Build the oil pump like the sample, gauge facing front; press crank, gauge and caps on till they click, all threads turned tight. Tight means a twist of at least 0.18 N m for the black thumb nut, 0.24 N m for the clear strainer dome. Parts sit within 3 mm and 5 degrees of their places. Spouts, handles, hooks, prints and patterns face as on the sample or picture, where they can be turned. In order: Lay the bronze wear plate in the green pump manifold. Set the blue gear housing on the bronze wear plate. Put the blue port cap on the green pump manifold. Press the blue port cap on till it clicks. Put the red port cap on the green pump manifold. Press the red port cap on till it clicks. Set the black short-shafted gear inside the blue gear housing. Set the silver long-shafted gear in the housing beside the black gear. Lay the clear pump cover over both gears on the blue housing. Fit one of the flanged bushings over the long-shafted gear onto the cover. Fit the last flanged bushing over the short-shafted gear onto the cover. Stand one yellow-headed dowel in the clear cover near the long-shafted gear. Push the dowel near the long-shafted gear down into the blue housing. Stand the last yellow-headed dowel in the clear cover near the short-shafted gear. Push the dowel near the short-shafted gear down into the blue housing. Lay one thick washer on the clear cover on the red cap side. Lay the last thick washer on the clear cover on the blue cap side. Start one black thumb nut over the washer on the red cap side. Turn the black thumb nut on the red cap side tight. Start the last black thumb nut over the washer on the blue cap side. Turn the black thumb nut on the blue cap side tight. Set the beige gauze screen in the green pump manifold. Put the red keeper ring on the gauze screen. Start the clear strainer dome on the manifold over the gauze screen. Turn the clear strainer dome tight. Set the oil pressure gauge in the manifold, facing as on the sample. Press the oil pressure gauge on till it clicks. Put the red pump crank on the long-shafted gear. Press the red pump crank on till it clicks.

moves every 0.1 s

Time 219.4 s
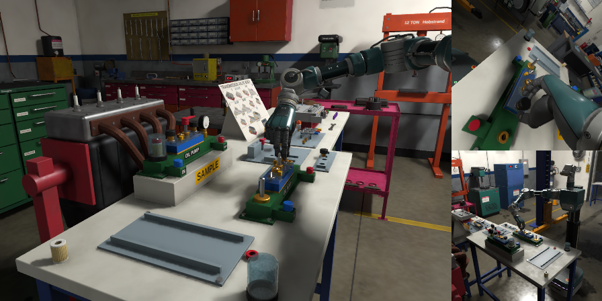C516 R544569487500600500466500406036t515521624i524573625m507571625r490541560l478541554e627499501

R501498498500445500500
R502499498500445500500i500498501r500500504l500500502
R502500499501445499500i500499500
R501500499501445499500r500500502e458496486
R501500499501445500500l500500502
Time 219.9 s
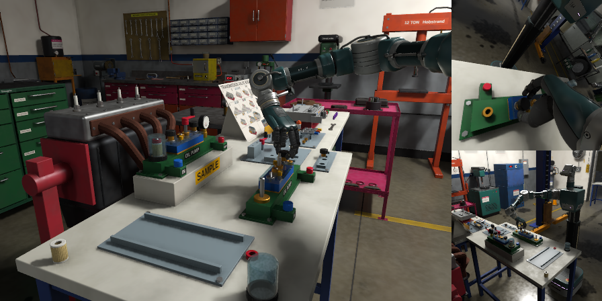C516 R545569487499600500551500414035t515522624i524572625m507571625r490540565l478540557e604499496

R501499499501445500500
R502499500502445500500
R501499500502444500500l501499501e485488492
R501499500501445500500e488480493
R500499499501445499500
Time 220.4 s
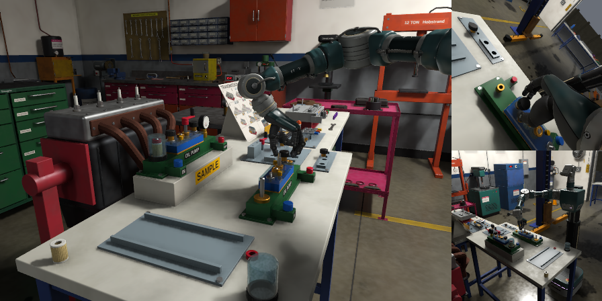C516 R545569487499600500600501505035t515522624i524572625m507571625r490541566l479539560e594494491

R501499500501445499500
R501499499500445500500e509486503
R501499499500446500500
R500499499500446500500e523495510
R500500499500446500500
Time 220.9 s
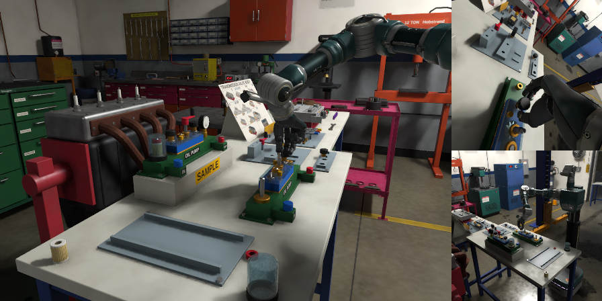C516 R545569487500600500551500586035t515522624i524572625m507571625r490541566l479539560e601487493

R500500499500446500500
R500499499500446500500e544505514
R500499499500446500500e554513515
R500499499500445500500
R500499499500445501500e560516508
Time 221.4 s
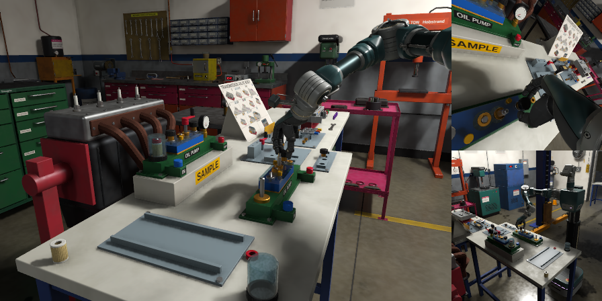C516 R544569487500600500466500594035t515522624i524572625m507571625r490541566l479539560e624490500

R500499499500447501500
R501500500500449501500
R500500499500454500500
R500499499499460500500
R499499500499465501500
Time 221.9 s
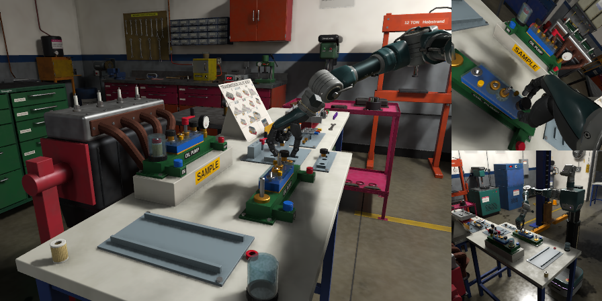C516 R545569487501600501405500531035t515522624i524572625m507571625r490541566l479539560e644494501

R499499500500477501500
R500498500500490501500
hold
hold
Rt500502500i500499500m500499500
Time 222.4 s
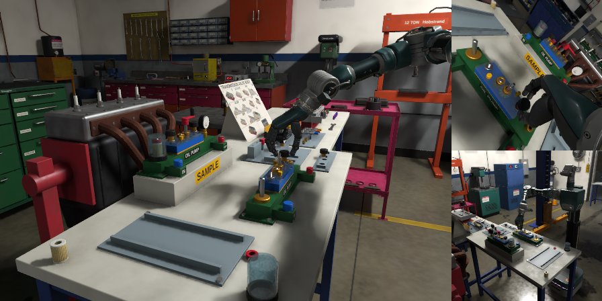C516 R544569487500600500400500504035t515522624i524572625m507571625r490541566l479539560e645494501

Rt500505500i500496500m500496500
hold
Rt500505500i500496500m500496500
Rt500499500i500496500m500496500
Rt500499500i500496500m500496500
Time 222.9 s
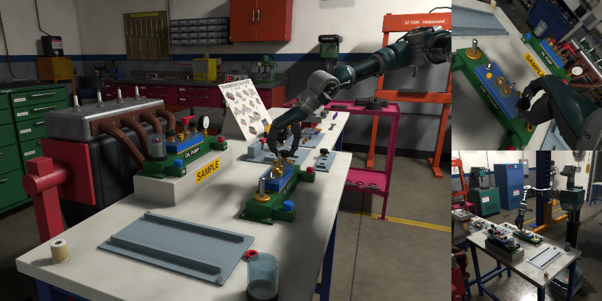C516 R544569487500600500400500504026t515525625i524566625m507566625r490541566l479539560e645494501

Ri500495500m500496500
Ri500495500m499500500
Ri500497500m500501500
Rt500508498i499498499m500497499l500500499
Rt501513497i499496498m500494498r500500497l500500497
Rt500509499i499497499m500496499l501500497
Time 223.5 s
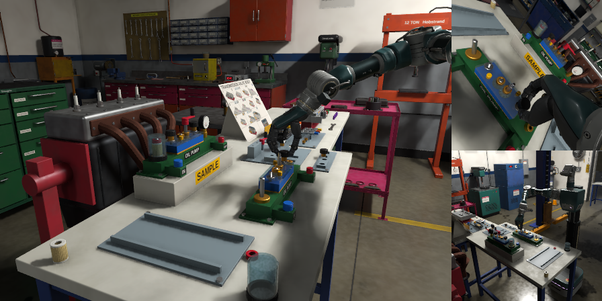C516 R544569487500600500400500504022t515526624i524563625m506564625r490540564l479539558e645494501

Rt500509498i499495498m500496498r500500497
R500500498500508500500t500510497i499494498m500495498r500500497l501501497
R501500498500518500500t501511497
R501500498501529500500r500500497e495509501
R501500499501538500500r500500497l500500498e488514502
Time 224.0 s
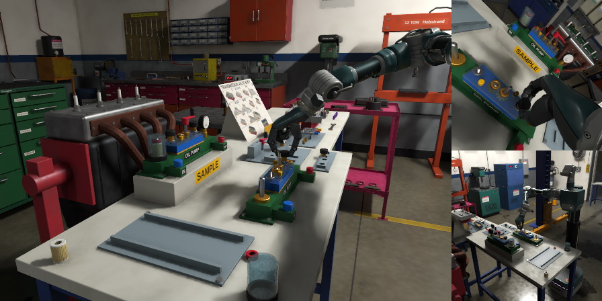C516 R544569487500600501406500533022t514527624i524563625m506564625r490540560l479540554e644495501

R501500499500546500500t502512497i499494498m499493498l500500498
R501500499500552500500t502514496i499493498r500501497l500500498
R500500499500555500500t502516496i499491498m500492497l500501498
R500500498501556500500m500492497
R501500498501556500500r499501499
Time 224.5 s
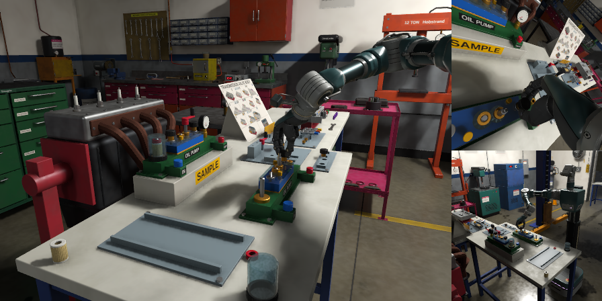C516 R544569487499600501472499596021t515527624i524563625m506563625r491541557l479541551e625499501

R501500498500556499500l500501499e448500491
R501500498500557499500
R501500498500557499500r500502499
R501500498499556500500
R501500498499556500500
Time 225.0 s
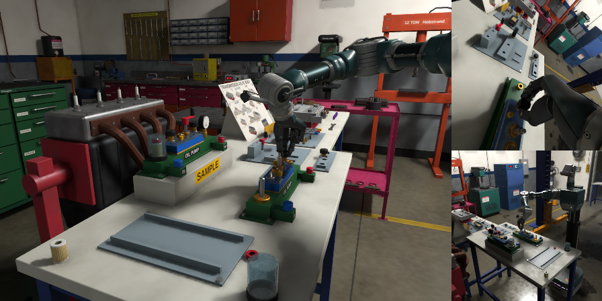C516 R545569487499600500566500575021t515527624i525563625m506563625r490543556l478542550e604502496

R501500498500557500500
R501500498500557500500
R501499497500556500500
R501499497500556500500
R500500498500556500500e495475500
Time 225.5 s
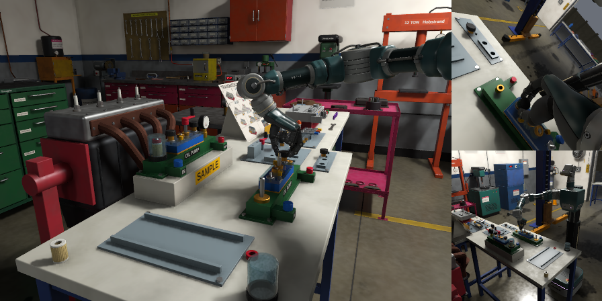C516 R545569487500600500599500484021t516527624i525563625m506563625r490543556l478542550e597506493

R500500498500556501500
R500499498501558501500
R501500498500557501500
R500500498500556500500t500514496i498493497m500494497e530494512
R500499498500556500500t500515496i498492497
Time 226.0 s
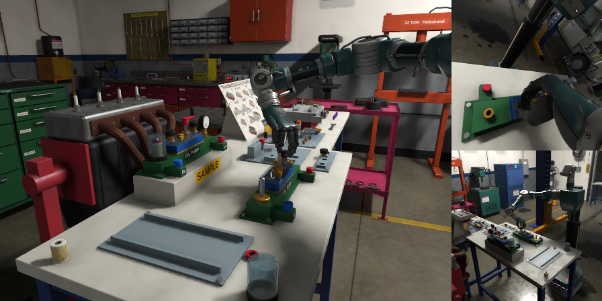C516 R545569487500600501538501408021t516527624i524563625m506563625r490543556l478542550e606500497

R500499498500556501500t500516495m500493497
R500499499500555501500t500512497i499494498m500495498
R500499499500556501500t500511498i499495499m500496499
R500499499500556501500t501513497i499494498m500495498
R500499499500554501500t501511498i499495499
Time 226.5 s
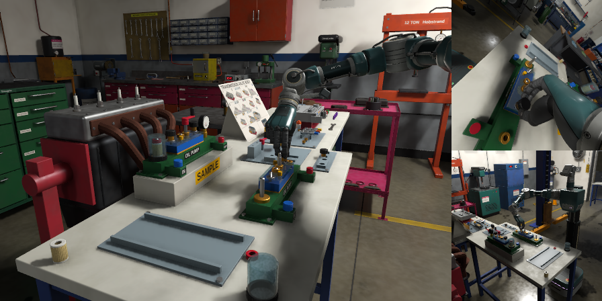C516 R544569487500600501443501418022t515527624i524563625m507563625r490543556l478542550e631499501

R500500499500548500500t502513497
R500500499500543500500t502515496i498493498m499493497
R500499499500532501500t502516495m499492497e518494498
R500499498500516501500
Rt502513497i499493498m500494498
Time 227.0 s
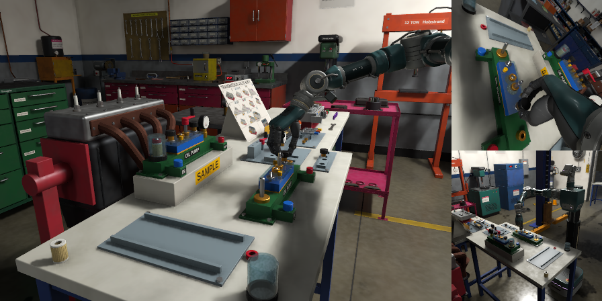C516 R544569487500600500408500460021t515527624i524563625m506563625r490543556l478542550e643496501

Rt502511497i499495498m500495498
hold
Rt501506499i499497499m500498499
R501499499500499500500t500501500i500500501m499500500
R501499499500496500500t500499500i500501500m500501500
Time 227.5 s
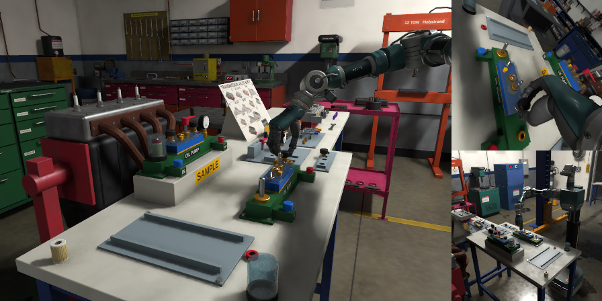C516 R544569487500600500409500459024t515525624i524564626m505564625r490543556l478542550e643497501

R501500499500493500500t500499500i500501500m500502500
R500500498500486500500t500498500i500502500m500502500
R500499498500477500500t499498500i500503500m500503500
R501499498500466500500t499496500i500507500m500506500r500498504l500499503
R501500499500455500500r500499503
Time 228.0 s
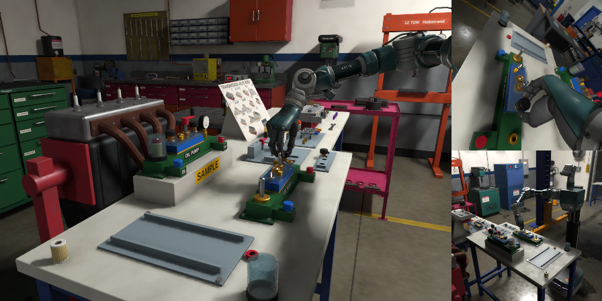C516 R545569487500600500433500426032t515522624i524569625m506569625r490542558l478541552e638498502

R500500498500448500500t500499500i500504500m501504500r500498507l501498506
R500499498500445500500r500499504l500499503e451503497
R501499498500445500500r500500504
R502499498501445500500m500501501r500500502l500500502
R501500498501445500500m500501501r500500502
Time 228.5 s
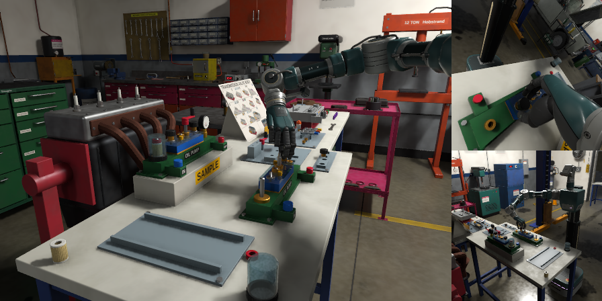C516 R544569487499600500524500403035t515522624i524572625m506572625r490541564l478540557e614500499

R501499499501445499500r500500502e455498486
R501500499501445499500r500500502l500500502
R501499500501445500500r500499501
R502500500501445500500r500499501
R502499500502445500500l501499501e481490491
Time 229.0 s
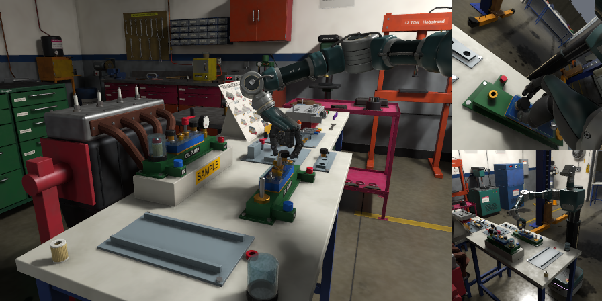C516 R545569487499600499594501466035t515522624i524572625m506572626r490540566l478540559e597498493

R501499499502445500500
R500499499501445500500
R500499500500445499500
R501500500501445499500
R501499499501446500500
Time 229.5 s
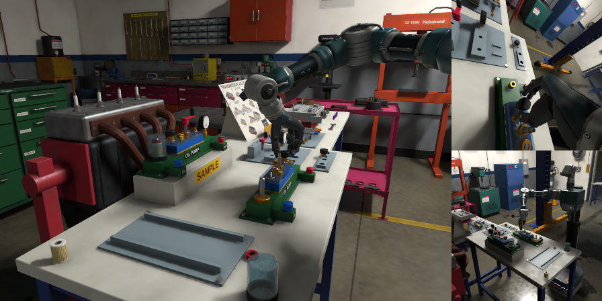C516 R545569487500600501580500560035t515522624i524572625m506572626r490540566l479539560e596493492

R501499499500446500500e518487507
R500499499500446500500
R500499499500445500500
R500500499500445500500
R500500499500446500500e547506514
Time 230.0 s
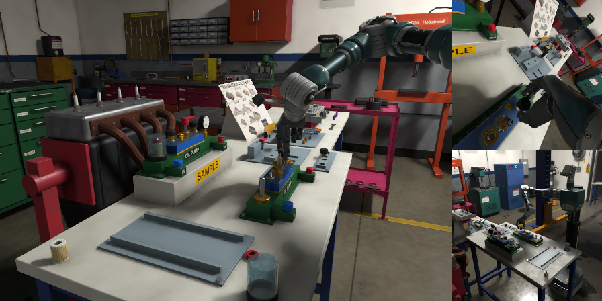C516 R544569487500600500494500600035t515522624i524572625m506572626r490540566l479539560e610488497

R500499499500446500500
R500499499500446500500e558513510
R500500499500446500500
R501500499500447500500
R500499499500451501500
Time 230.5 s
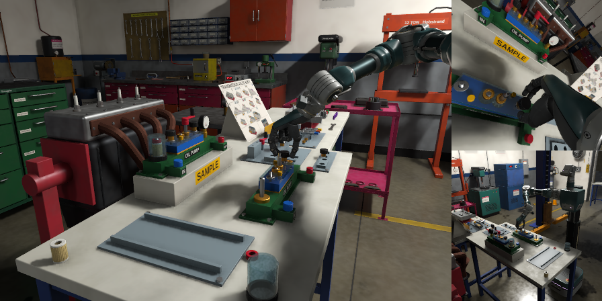C516 R545569487501600501414500552035t515522624i524572625m506572626r490540566l479539560e637493501

R500499499499458501500
R500499500499463500500
R500499500499470501500
R499499500500483501500
R500499500
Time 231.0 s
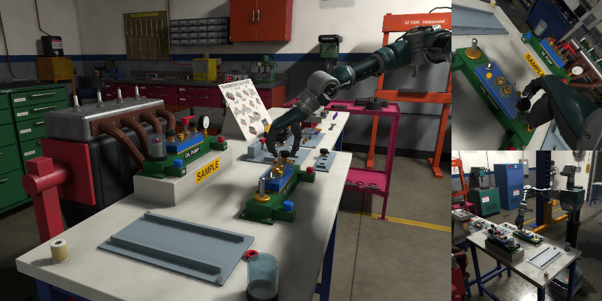C516 R544569487500600501400500504035t515522624i524572625m506572626r490540566l479539560e645493501

hold
hold
Rt500505500i500496500m500495500
Ri500495500m500494500
Rt500505500i500495500m500494500
Rt500499500i500495500m500494500
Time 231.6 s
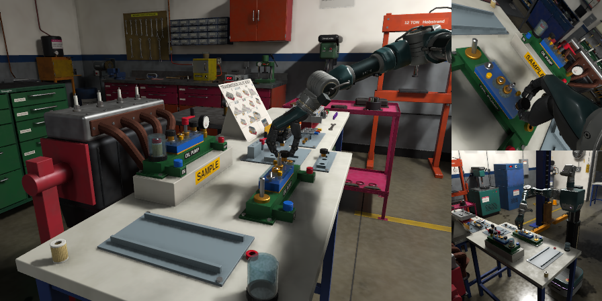C516 R544569487500600501400500504027t515525625i524567625m506566626r490540566l479539560e645493501

Rt500499500i500495500m500494500
Ri500495500m500499500
Ri500497500m500500499
Rt501507499i499498499m500496498r500500499l500500499
Rt501513497i499496498m500492497r500500497l500500498
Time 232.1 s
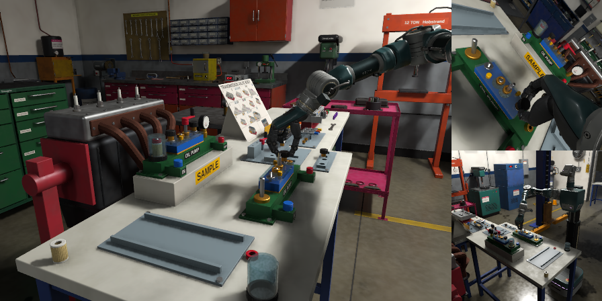C516 R544569487500600501400500504023t515525624i524563626m506563625r490540566l479539559e645493501

Rt501513497i499494498l501500497
R501500498500503500500i499493498r500500497
R501500498500512500500r500500497l501501497
R501500498500523500500r500500497e499509501
R501500498500535500500t501513497i499493498m499491497r500500497l500500498e494514502
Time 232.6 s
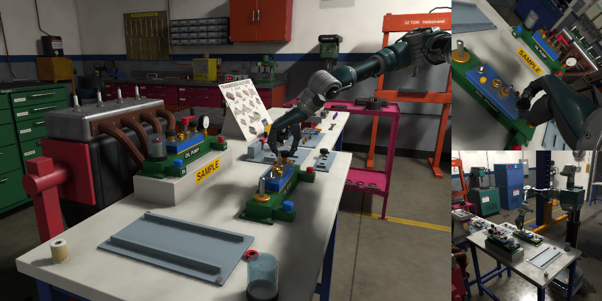C516 R544569487500600500404500526022t514527624i524563625m507563625r490540561l479540555e644495501

R501500498500543500500t502515496i499492498r500500497l500500498
R501500498501549500500t502516495m499490496l500500498
R501500498501553500500t502516496i498491497r500501497l500501498
R501500498501556500500l500501498
R501500498500557500500
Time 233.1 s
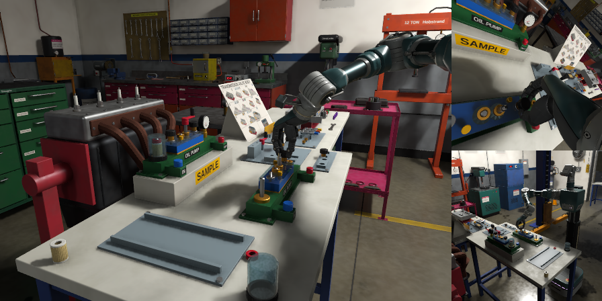C516 R544569487499600500462499593021t515527624i524563625m506563625r491541557l479540552e628498501

R501500498500557500500m500490496r499501499l500501499
R501499498500556499500e450502490
R501500498500556499500e454499488
R501500497500557499500r500502499l500501500
R501500497500557499500
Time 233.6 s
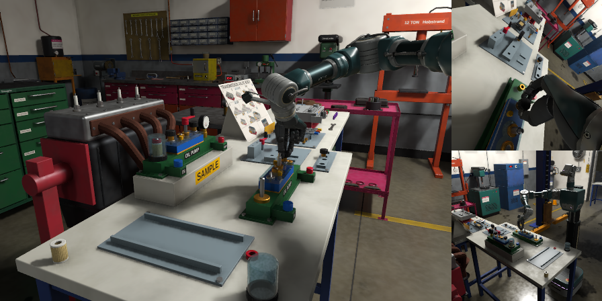C516 R545569487499600500550500587021t515527624i523563625m506563625r490542556l478541551e605499496

R501500497500556499500
R500499497500556500500
R500499497500556500500
R500499498500556500500
R500499498500556500500e492478498
